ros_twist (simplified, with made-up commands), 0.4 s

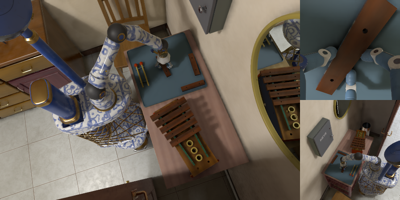R 502 155 20, 0 0 -100, 99 13 0, 39, tips 0 -31 146, 21 15 145, -22 15 145. Base. Camera 340 -539 1400, -1 33 -94, 95 -30 -11

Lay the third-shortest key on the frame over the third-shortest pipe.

twist: {linear: {x: -0.001, y: -0.037, z: 0.172}, angular: {x: 0.00, y: 0.00, z: 0.00}}
gripper: {position: 0.024}
thumb: {thumb_x: 0.000, thumb_y: -0.001, thumb_z: 0.002}
index: {index_x: 0.000, index_y: 0.000, index_z: 0.000}
middle: {middle_x: 0.000, middle_y: 0.000, middle_z: 0.000}
cmd_vel: {linear: {x: 0.000, y: 0.000}, angular: {z: 0.000}}
